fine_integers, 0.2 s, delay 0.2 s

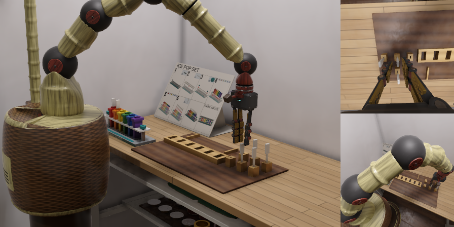R 616 -341 135, 0 0 -100, -24 97 0, 30. Base. Camera -406 -1923 767, 40 87 -28, 91 -42 0
61565,-34067,13483,-3750,31186,39,2997,0,0,0

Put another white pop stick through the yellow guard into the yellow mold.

61635,-34061,11116,-3620,31120,-42,2545,-1,-1,-1
